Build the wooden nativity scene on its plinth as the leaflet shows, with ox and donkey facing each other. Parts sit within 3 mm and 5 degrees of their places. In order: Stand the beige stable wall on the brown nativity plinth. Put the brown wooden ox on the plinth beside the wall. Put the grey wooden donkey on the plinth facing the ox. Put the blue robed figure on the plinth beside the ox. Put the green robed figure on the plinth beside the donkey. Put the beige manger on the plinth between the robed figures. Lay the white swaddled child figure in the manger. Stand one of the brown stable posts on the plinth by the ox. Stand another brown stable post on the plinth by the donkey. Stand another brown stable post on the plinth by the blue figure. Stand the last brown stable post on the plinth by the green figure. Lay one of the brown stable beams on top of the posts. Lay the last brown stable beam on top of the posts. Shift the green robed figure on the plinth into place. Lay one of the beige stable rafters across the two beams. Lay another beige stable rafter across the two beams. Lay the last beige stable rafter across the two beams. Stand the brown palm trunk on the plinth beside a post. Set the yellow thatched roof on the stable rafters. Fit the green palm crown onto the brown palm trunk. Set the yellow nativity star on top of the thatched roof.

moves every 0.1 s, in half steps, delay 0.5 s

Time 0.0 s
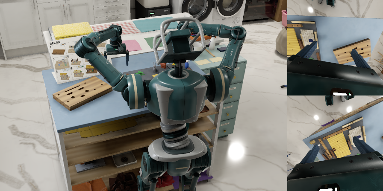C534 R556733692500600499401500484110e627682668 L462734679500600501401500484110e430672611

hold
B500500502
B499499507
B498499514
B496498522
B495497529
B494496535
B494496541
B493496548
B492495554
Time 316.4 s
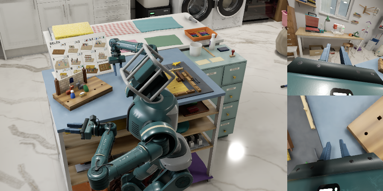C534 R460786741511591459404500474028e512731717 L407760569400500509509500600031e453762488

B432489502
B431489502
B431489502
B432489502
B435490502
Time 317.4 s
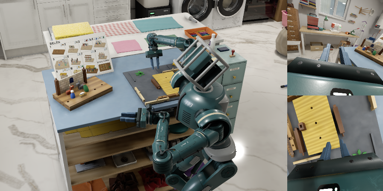C534 R529786765512591459404500472028e583731743 L477759592400499508508500600031e527762513

B466495501
B473496501
B481497500
B489498500
hold
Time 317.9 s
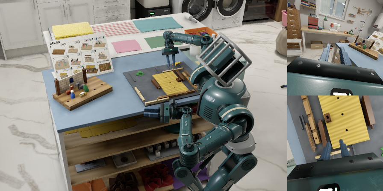C534 R555786774512591459404500472028e609731752 L505759601400499507507500600031e554762522

hold
hold
hold
hold
R500506500500500500504
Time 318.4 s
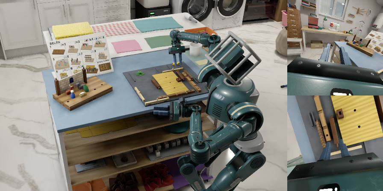C534 R563786777512591459404500472028e617731756 L513759604400499507507500600031e563762525

R500512500
R500520500
R500526500
R500524500
R500516500
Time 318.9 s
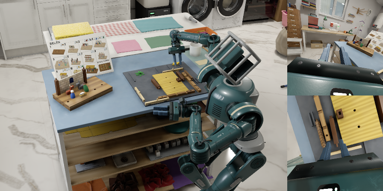C534 R563786777512591459404500472032e617731756 L513759604400499507507500600031e563762525

R500508498
hold
hold
hold
hold
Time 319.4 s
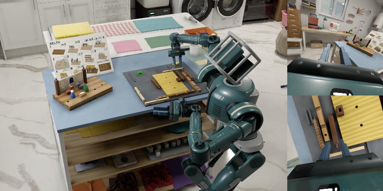C534 R563792777512591459404500472032e617733756 L513759604400499507507500600031e563762525

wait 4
R502508501
R502518501
R502532501
R502540501
R502536501
R500528500
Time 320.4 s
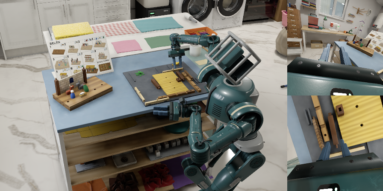C534 R563793777512591459404500472032e617733756 L513759604400499507507500600031e563762525

R500520500
R500512500
hold
hold
hold
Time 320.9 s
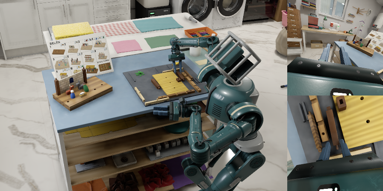C534 R564801777512591459404500472032e617734757 L513759604400499507507500600031e563762525

R500500500500500500468
hold
hold
hold
hold
hold
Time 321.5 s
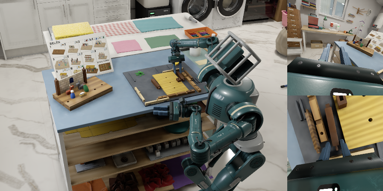C534 R564803777512591459404500472028e616735757 L513759604400499507507500600031e563762525

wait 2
R500490502
R500480502
R502464500
R502452500
R500444500
R500442500
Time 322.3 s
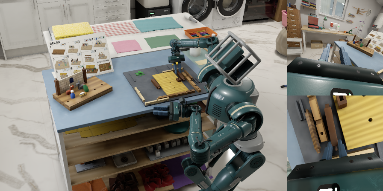C534 R564803777512591459404500471019e616735757 L513759604400499507507500600031e563762525

R500440500
R500442498
R492450494505498503500e500470490
R481460488513496505500e505464485
R461478474529492510500
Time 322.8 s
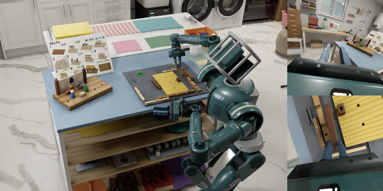C534 R564789778512591460404500471019e618732756 L513759604400499507507500600031e563762525

R442494464540488515500
R426500458548484520500
R417498453551484523500e505492495
R413490452551484523500e492494500
R411480453547484524500
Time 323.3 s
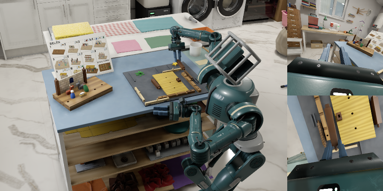C534 R561778776510594467405500469019e618726753 L513759604400499507507500600031e563762525

R411474451542486523500
R413468450540488523500
R413462452536488524500
R413458452534488523500
R415456452532488521500
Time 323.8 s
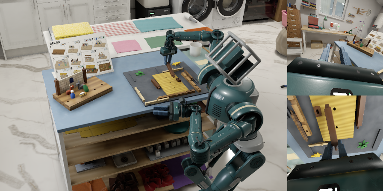C534 R540776763493599513411500455019e620721751 L513759604400499507507500600031e563762525

R418454449532488521500
R426448445530488522500
R433446440528488522500
R439444432528490522500
R444442429528490522500
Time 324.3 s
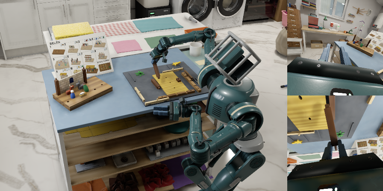C534 R513765748468582547417499444019e601717751 L513759604400499507507500600031e563762525

R446442428525488521500e452454445
R452448433523490519500e453474457
R464460451518492516500e460494477
R477474470511496510500e472506492
R489486486505498505500e485506499
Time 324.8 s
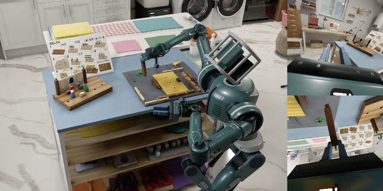C534 R497752733450561561422499437019e588707743 L513759604400499507507500600031e563762525

hold
hold
hold
B503500500
B509501500
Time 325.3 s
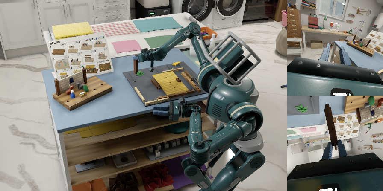C534 R487741719438543566427499432019e576701733 L513759604400499507507500600031e563762525

B517503500
B526505500
B535506500
B543507500
B550508499
B556509499
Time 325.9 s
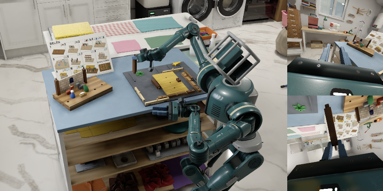C534 R485741719437542566427499431019e574702732 L511759603400499507507500600031e561762525

B560510500
B564511500
B566511499
B567511499
B567511500
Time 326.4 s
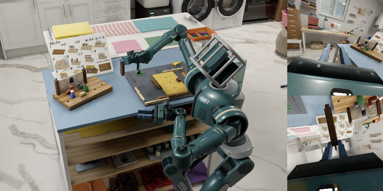C534 R460741709438542566427499431019e549702723 L486759594400499507507500600031e536762515

B566511500
B564511499
B560510499
B555509500
B549508500
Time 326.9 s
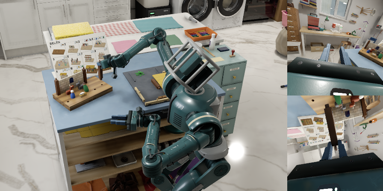C534 R426741697438542566427499431019e515702710 L452759581400499507507500600031e501762502

B542507500
B534506500
B525504500
B517503500
B508501500
